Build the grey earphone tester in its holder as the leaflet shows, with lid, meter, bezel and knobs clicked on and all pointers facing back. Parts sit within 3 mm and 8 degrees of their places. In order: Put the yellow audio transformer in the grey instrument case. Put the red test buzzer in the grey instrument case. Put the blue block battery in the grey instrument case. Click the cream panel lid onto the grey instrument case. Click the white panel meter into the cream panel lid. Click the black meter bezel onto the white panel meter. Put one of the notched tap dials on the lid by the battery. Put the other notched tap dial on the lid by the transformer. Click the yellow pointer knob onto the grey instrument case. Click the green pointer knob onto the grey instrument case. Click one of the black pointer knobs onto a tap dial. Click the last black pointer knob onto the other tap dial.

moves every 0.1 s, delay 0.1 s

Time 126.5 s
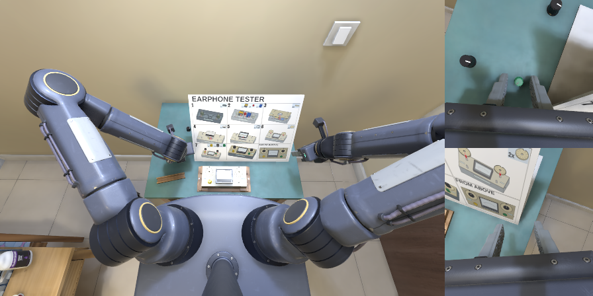C563 R577667332482591538591500542047e596542279 L456692341490592538597500526034e408580323 E500563

hold
hold
L499499499500501500466
hold
hold
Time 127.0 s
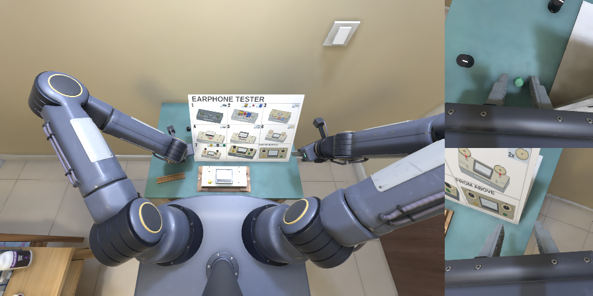C563 R577667332482591538591500542047e596542279 L456693341490592538597500525034e408582324 E500563

hold
hold
hold
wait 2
L500487499
L501473499
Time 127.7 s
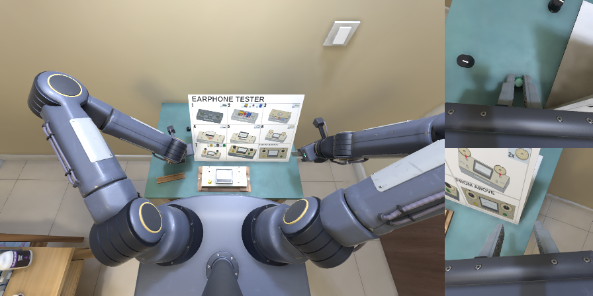C563 R577667332482591538591500542047e596542279 L456693341490592538597500525013e408582324 E500563

L504463496499504501500
L506463492497508502500
L509473489495513503500
L511486486494516504500
L513495485493518504500
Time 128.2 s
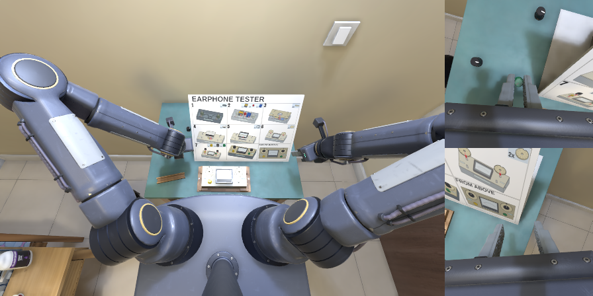C563 R577667332482591538591500542047e596542279 L458678339492593535599503515013e411565316 E500563

L513497484493519503500
L512497485494519503500e505495499
L512496484495519502500
L513497484494519502500
L513497484494518502500
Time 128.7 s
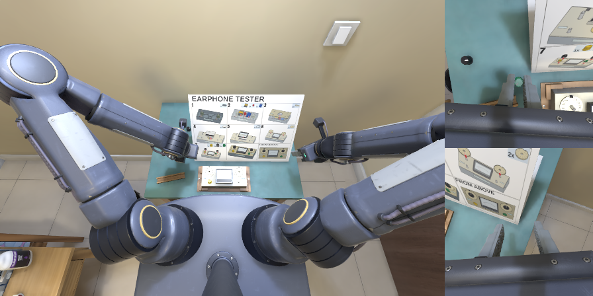C563 R577667332482591538591500541047e596542279 L465676331496596527598509481013e416560315 E500563

L513497485495519502500
L513497485495519501500
L513496484495519500500
L513496484495519500500
L512496485495519500500
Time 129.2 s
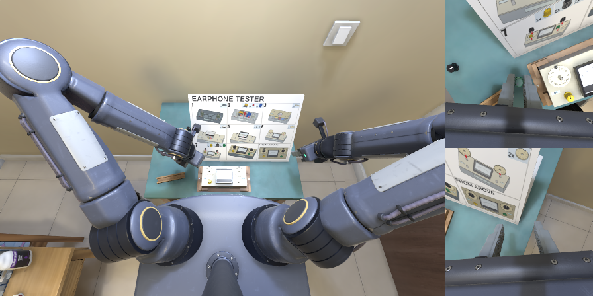C563 R577667332482591538591500542047e596542279 L472674324502598518586508449013e419558315 E500563

L512497485496519500500e502502503
L513497486496519500500
L513497486496519499500
L514497487496518499500
L514498487496519498500
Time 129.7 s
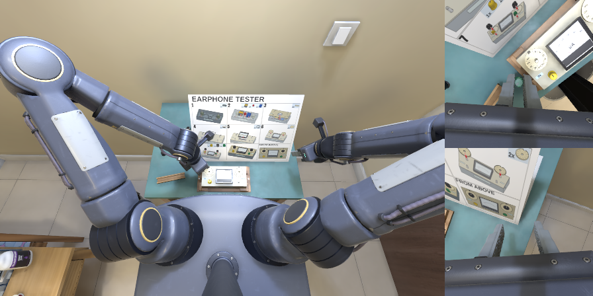C563 R577667332482591538591500542047e596542279 L479673317506599509563503423013e421558316 E500563

L514498489497519498500
L514498490497519497500
L515498491497519497500
L516498491497519497500
L516499492498519497500e501513510
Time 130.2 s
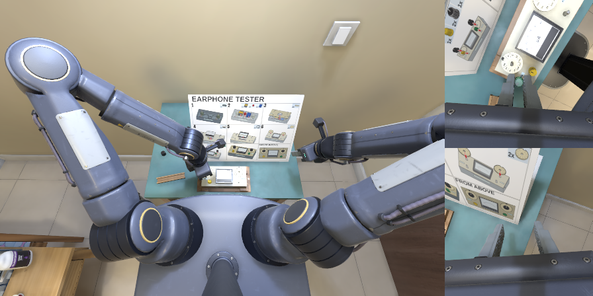C563 R577667332482591538591500542047e596542279 L486672312512599500534496406013e422560318 E500563

L516499493498519496500
L516499494498519496500
L517499495498519496500
L518500496498519495500
L518500497498519495500
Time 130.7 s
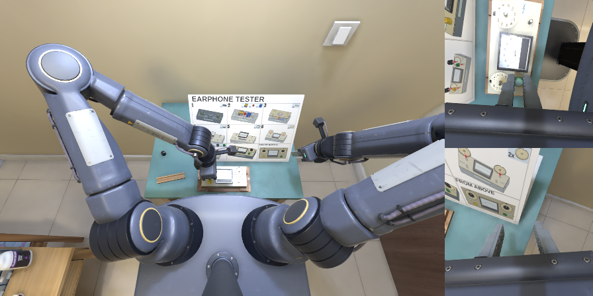C563 R577667332482591538591500542047e596542279 L495671309516598492500492400013e424567323 E500563

L517500498499519495500
L518500498500519494500
L518500498499518494500
L518499498499518494500
L518500498500518493500
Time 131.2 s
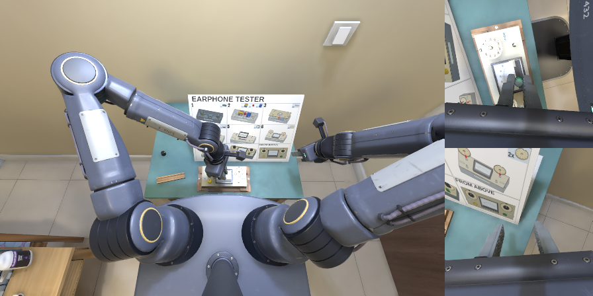C563 R577667332482591538591500542047e596542279 L504672308521596483466491406013e426575329 E500563

L519500497500519492500
L518502497500518493500
L518503496500517493500
L518506494500515493500
L514507492500511495500
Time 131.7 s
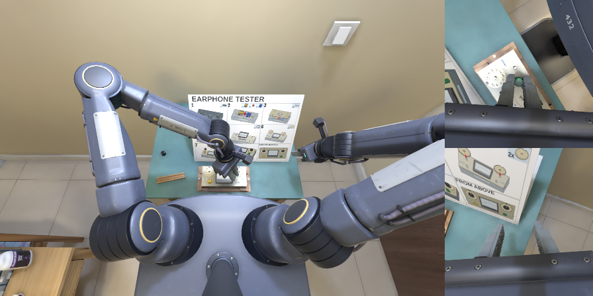C563 R577667332482591538591500542047e596542279 L514673307526593475437497423013e429585334 E500563

L508505494501506497500
hold
L499500499
L499500499
L499501499
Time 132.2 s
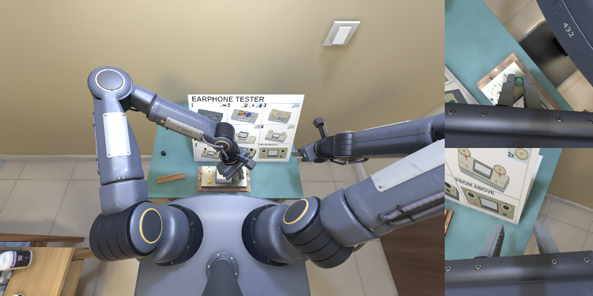C563 R577667332482591538591500542047e596542279 L518675305528592473429500429013e432589336 E500563

L500507499500502500500
L499513499499503501500
L499512499
hold
L500501499
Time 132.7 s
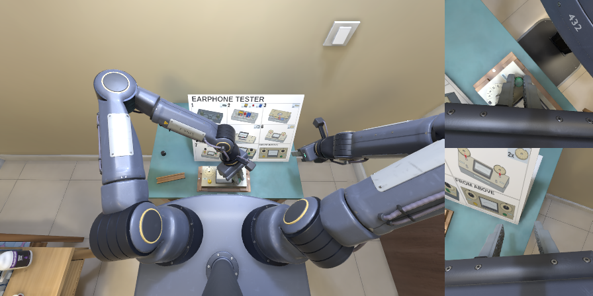C563 R577667332482591538591500542047e596542279 L518679305526592471427499431013e433592337 E500563

L500501499
hold
L499501499
hold
L499501499
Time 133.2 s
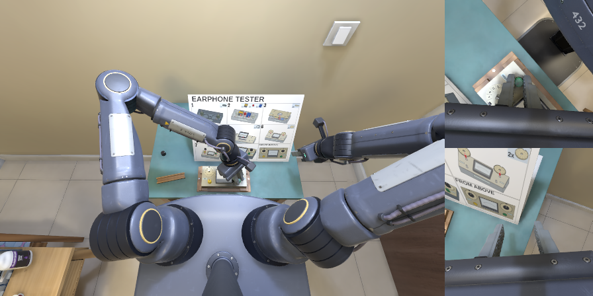C563 R577667332482591538591500542047e596542279 L518680305526592471427499431013e433593337 E500563

hold
hold
hold
L500501499
L500503499
L499504499
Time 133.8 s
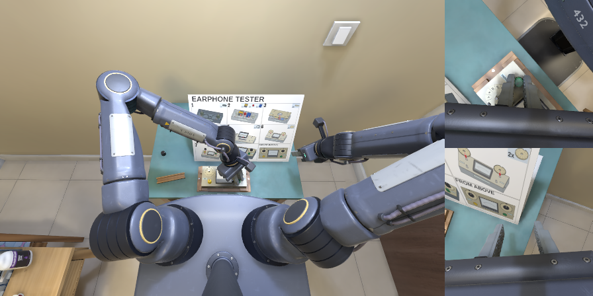C563 R577667332482591538591500542047e596542279 L518680305526592471427499431013e434593337 E500563

L499504499
L499504499
L500504499
L500504500
L499505500e499507501
